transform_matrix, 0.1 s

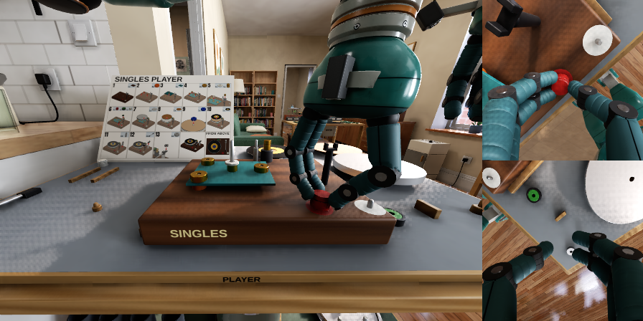R 415 -307 176, 0 1 -100, 80 -60 -1, 21, tips 0 -20 145, 12 19 147, -12 19 147. L 363 -102 81, 2 5 -100, -80 -60 -4, 11, tips 0 14 145, 12 -14 146, -12 -15 146. Base. Head 0 19. Camera 192 0 178, 95 0 -32, 0 -100 0
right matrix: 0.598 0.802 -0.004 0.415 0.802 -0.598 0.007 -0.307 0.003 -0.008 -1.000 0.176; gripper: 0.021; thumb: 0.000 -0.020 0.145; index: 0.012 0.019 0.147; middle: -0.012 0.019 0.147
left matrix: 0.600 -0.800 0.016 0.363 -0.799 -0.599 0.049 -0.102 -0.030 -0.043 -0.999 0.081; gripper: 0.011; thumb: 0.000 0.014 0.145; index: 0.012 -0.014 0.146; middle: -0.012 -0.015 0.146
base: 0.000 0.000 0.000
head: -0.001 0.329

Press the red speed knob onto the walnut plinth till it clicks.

right gripper: 0.022
left matrix: 0.600 -0.800 0.017 0.363 -0.799 -0.599 0.050 -0.102 -0.030 -0.043 -0.999 0.075; gripper: 0.000; thumb: 0.000 -0.025 0.117; index: 0.012 0.019 0.127; middle: -0.012 0.019 0.127
